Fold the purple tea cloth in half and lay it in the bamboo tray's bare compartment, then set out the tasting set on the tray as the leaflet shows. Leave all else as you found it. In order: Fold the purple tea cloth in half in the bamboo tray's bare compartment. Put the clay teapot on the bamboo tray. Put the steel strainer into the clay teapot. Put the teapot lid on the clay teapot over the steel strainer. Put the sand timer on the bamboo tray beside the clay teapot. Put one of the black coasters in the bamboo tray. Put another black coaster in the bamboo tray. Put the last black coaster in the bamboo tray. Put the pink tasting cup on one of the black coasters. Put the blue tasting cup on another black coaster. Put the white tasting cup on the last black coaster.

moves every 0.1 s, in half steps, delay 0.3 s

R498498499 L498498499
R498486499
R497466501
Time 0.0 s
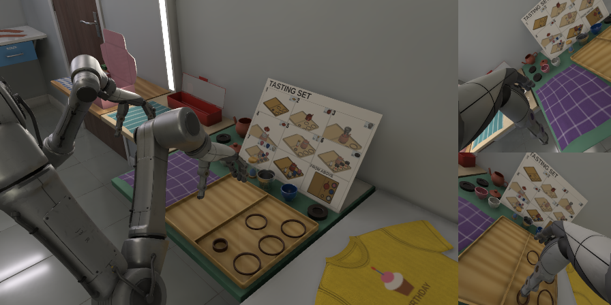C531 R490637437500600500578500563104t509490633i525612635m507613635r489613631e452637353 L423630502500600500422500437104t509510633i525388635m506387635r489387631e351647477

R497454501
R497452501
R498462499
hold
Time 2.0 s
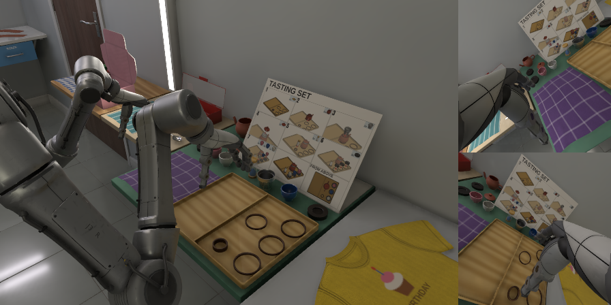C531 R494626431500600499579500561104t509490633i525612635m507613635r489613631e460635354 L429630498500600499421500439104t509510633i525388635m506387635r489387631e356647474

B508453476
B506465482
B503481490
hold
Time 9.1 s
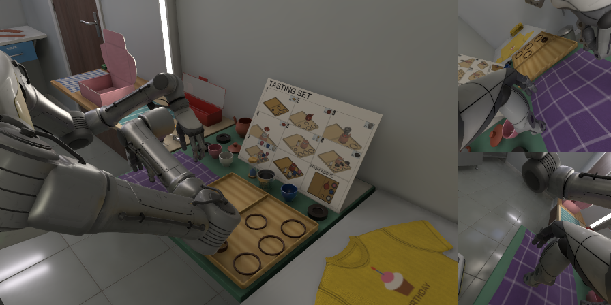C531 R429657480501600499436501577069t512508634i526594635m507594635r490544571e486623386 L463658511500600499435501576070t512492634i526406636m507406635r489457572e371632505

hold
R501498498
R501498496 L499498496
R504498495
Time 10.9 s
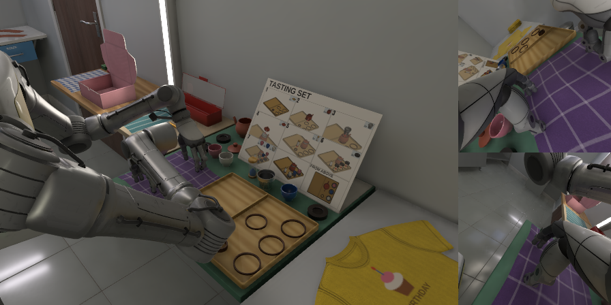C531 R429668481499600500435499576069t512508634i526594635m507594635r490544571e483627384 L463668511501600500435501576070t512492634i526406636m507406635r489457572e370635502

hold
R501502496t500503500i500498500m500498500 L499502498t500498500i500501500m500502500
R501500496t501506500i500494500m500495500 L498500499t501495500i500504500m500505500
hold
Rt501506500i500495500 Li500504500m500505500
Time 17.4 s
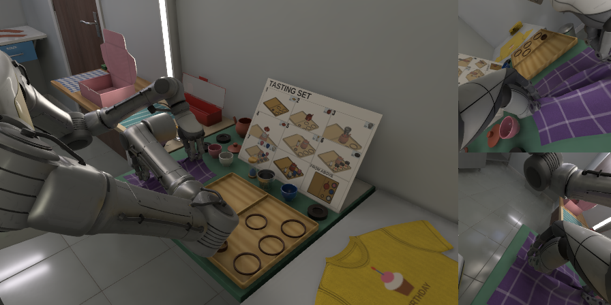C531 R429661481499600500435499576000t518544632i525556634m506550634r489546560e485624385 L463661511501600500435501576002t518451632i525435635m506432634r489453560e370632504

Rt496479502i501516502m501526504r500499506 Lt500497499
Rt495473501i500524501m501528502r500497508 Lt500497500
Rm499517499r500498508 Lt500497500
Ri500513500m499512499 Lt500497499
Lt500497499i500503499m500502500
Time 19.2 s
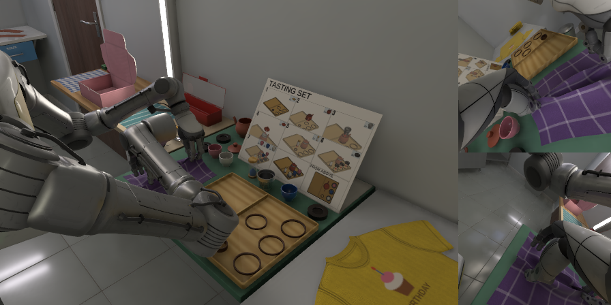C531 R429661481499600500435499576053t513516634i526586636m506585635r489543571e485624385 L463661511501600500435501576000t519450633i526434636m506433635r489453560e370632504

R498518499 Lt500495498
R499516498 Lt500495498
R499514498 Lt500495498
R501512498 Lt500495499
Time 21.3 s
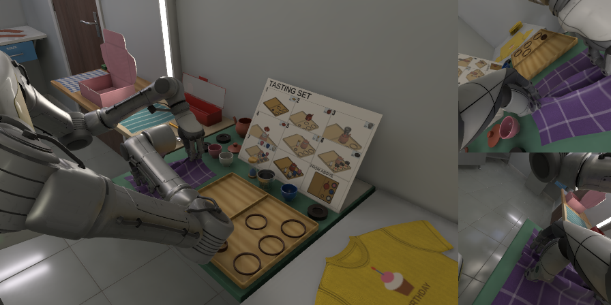C531 R429669481500600501435499576044t513517635i525579636m507577635r489543571e483627384 L463661511501600500435501576000t518451633i526435635m506434634r489453560e370632504

Rt501503499i500493499m500495500 Lt500494498
Ri500493499m500495500 Lt500494498
Ri500493500m500495500 Lt500494498
Ri500495500m500495500 Lt500495498
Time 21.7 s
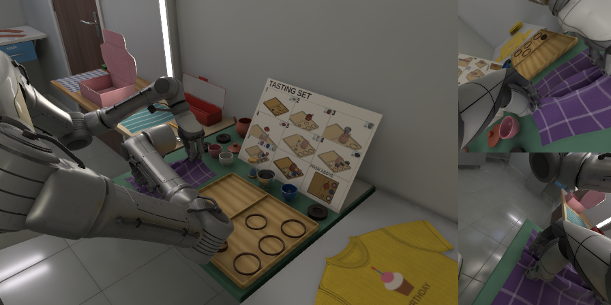C531 R429669481500600501435499576035t513520635i525571636m507571635r489543571e483627384 L463661511501600500435501576000t518451633i526435635m506434634r489453560e370632504

Ri500493500m500495500 Lt500495498
Ri500492499m500495500 Lt500495498
Ri500497499m500494500 Lt500494498
Rm500494500 Lt500494498
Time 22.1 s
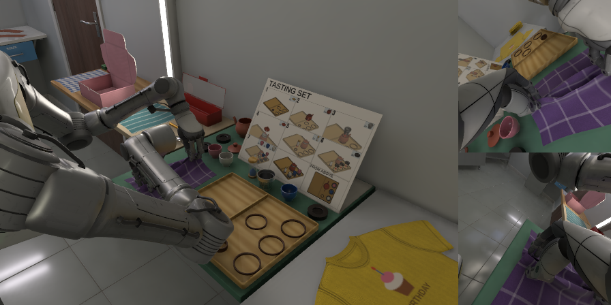C531 R429669482499600501435498576028t514521634i526566636m507565636r489543571e483627384 L463661511501600500435501576000t518451633i526435635m506434634r489453560e370632504

Rm500494499 Lt500494498
Rt500504500i500498500m500498499 Lt500494498
Rt501509499i499495499m500496498r500500499 Lt500494498
Rt501514498i499493498m499495497r500500497 Lt500494498
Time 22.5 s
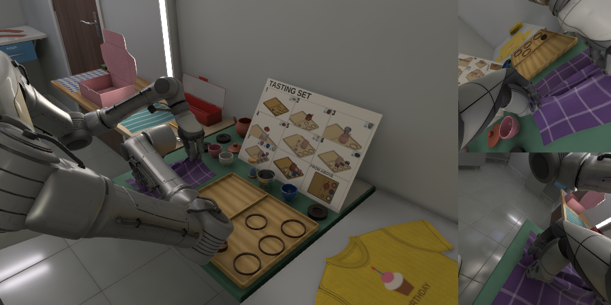C531 R428669482499600502435498576023t514522634i526562636m507560636r489543571e483627384 L463661511501600500435501576000t518451633i526435635m506434634r489453560e370632504

Rt501514497i498491497m499493497 Lt500495498
Rt500510498r500500497 Lt500495498
Rt500506499i499496499m500495499r500500497 Lt500495498
Rt500505499i500497500r500500497 Lt500494498
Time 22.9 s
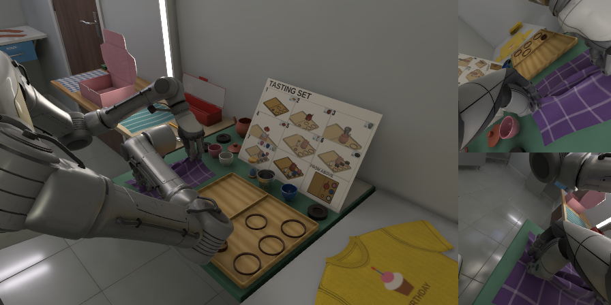C531 R429670481499600501435498576008t516532633i525557634m506555634r489543569e483627384 L463661511501600500435501576000t518451633i526435635m506434634r489453560e370632504

Rt500506499i500496500m500495499r500501497 Lt500494498
Rt500507499i499495499m500494498r500501497 Lt500494498
Rt500508499i499494499m500494498r500501497 Lt500494498
Rt500509498m499493498r500501497 Lt500495498
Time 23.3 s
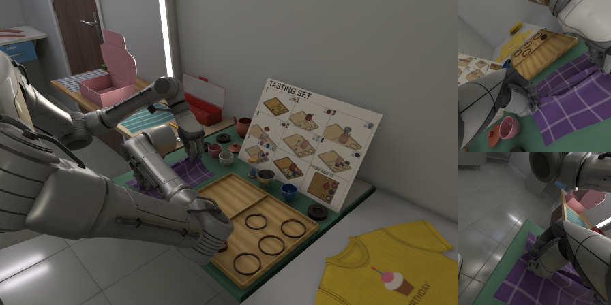C531 R429669481499600501435499576002t516535632i524554634m506552634r489543566e483627384 L463661511501600500435501576000t518451633i526435635m506434634r489453560e370632504

Rt500510497i499493498 Lt500495498
Rt501510497m499494497r500501498 Lt500495498
Rt501511497r500502499 Lt500494498
Rt501511498i498494498 Lt500494498
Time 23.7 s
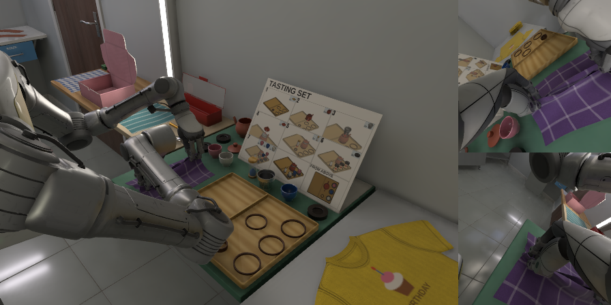C531 R429669481499600501435499576000t516536633i525552635m507550635r489545562e483627384 L463661511501600500435501576000t518451633i526435635m506434634r489453560e370632504

Rt501511497 Lt500494498
R501500498t501511497 Lt500494498
R501492498t501509498i498494498m499495497 Lt500494498
R501482498t501509498 Lt500495498
R501474498t500508498i498495498 Lt500495498
R499468498t501508498 L499496498498500501500t500495498
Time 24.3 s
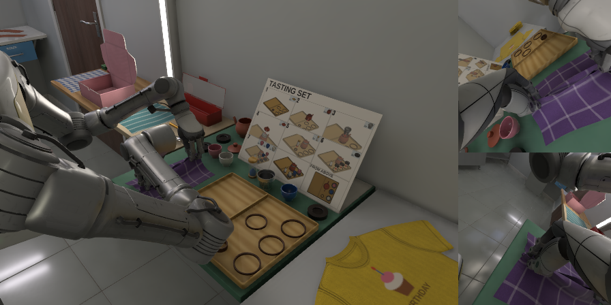C531 R429669481499600501435499576000t516536633i526551635m507551635r489547560e483627384 L463661511501600500435501576000t518451633i526435635m506434634r489453560e370632504

R499468498t501508498m500496498 Lt500494498
R499472498t500508498 Lt500494498
R499480498t500508498 Lt500494498
Rt500508498i499497499 Lt500494498
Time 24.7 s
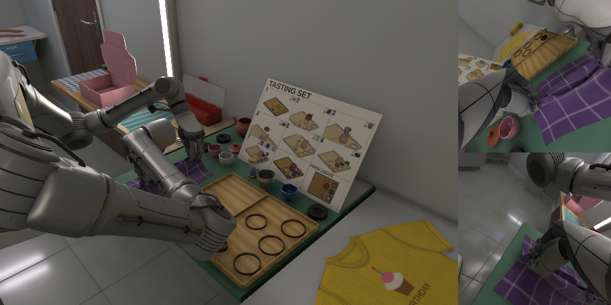C531 R429664481499600501435499576000t516536634i525550634m507550635r489547560e484626385 L463661511500600499435501576000t518451633i526435635m506434634r489453560e370632504

Rt500508498 Lt500494498
Rt500507498 Lt500494498
Rt500507498 Lt500495498
Rt500507498 Lt500495498
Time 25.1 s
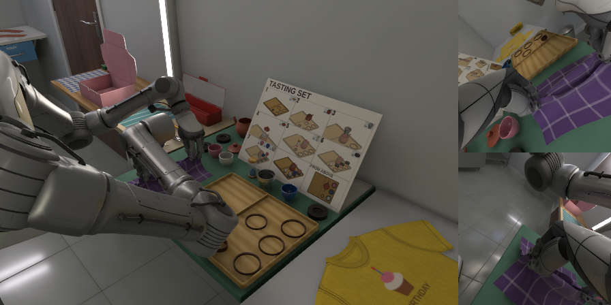C531 R429661481499600501435499576000t516536634i525550634m507550635r489547560e485624385 L463661511500600499435501576000t518451633i526435635m506434634r489453560e371632504

Rt500507498 Lt500495498
Rt500507498 Lt500494498
Rt500507498 Lt500494498
Rt500507498 Lt500494498
Rt500507498 Lt500494498
Rt500507498 Lt500494498
R499492498t500507498 L501490498t500495498
R499474498t500507498 L501474498t500495498
R499452498t500507498 L499452498t500495498e510490509
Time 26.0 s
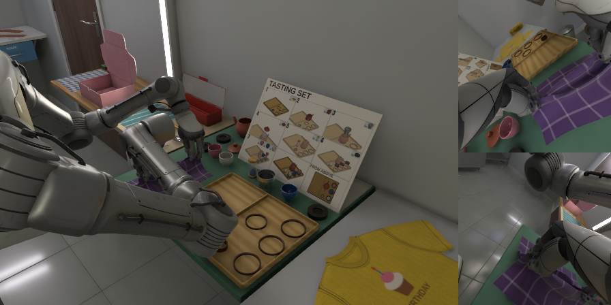C531 R429661481499600501435499576000t516536634i525551635m507550635r489547560e485624385 L463661511500600499435501576000t518451633i526435635m506434634r489453560e371632504

R499432498t500507498 L499434498t500494498e514484515
R504422493t500507498 L505424491502500499500t500494498e519480518
R515428484t500507498 L515426484t500494498
R530442471499498502500t500507498 L530442471500498500500t500494498
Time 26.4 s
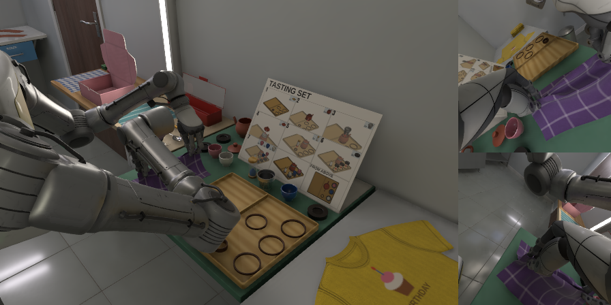C531 R429656481499600501435499576000t516536634i525551635m507550635r489547560e486622386 L463656512500600499435501576000t518451633i526435635m506434634r489453560e371631506

R549468456t500507498 L547468456t500494498
R560492447498496499500t500507498 L558492447500496500500t500494498
R564508442498496499500t500507498 L564506442500496500500t500495498
R559514443498496499500t500507498 L559512445t500495498
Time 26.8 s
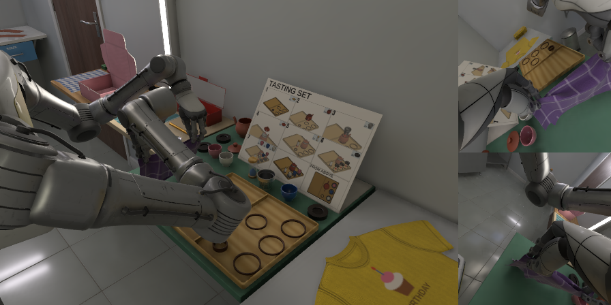C531 R433640477499600502434498575000t516536634i525551635m507550635r489547560e492616387 L468641508501600500434501575000t518451633i526435635m506434634r489453560e376627509

R554518447t500507498 L551518449500498500500t500495498
R546522451t500507498 L544522453t500494498e539516468
R541528454t500507498 L541528456t500494498
R539532455t500507498e509516442 L539532455t500494498
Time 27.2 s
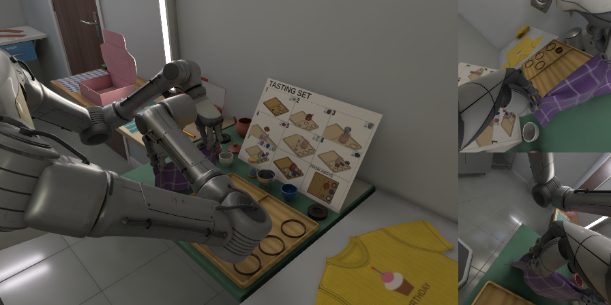C531 R446642466499600501432499574000t516536634i525551635m507550635r489547560e500616374 L481642496500600500433500574000t518451633i526435635m506434634r489453560e387628505

R538536457t500507498 L536534457t500494498
R538538459t500507498 L536534459t500494498
R536538459t500507498 L536536459t500495498
R536536459t500507498 L536536459t500495498
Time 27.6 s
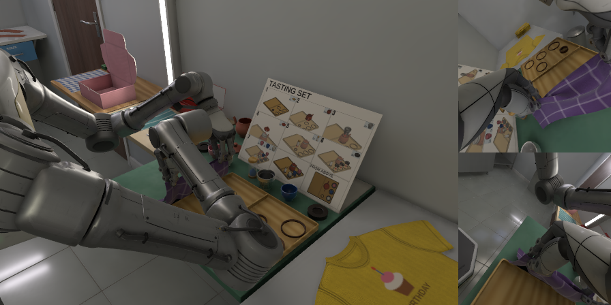C531 R454648457499600501432499574000t516536634i525551635m507550635r489547560e504618361 L488648488500600499432500574000t518451633i526435635m506434634r489453560e395631499

R536536457t500507498 L536536459t500495498
R536534459t500507498 L534532458t500494498
R533530462t500507498 L531528461t500494498
R529524465t500507498 L529522467t500494498
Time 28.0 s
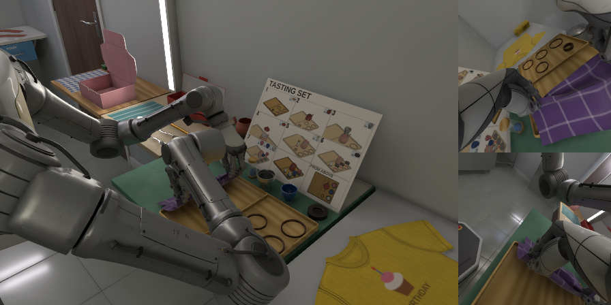C531 R463657448499600501432499574000t516536634i525551635m507550635r489547560e505620349 L497657479500600499432500574000t518451633i526435635m506434634r489453560e400634494

R524516470t500507498 L523516472t500494498
R517508478t500507498 L517508478t500494498
R507502490t500507498 L507502490t500495498
R501500496t500507498 L501498496501500498500t500495498
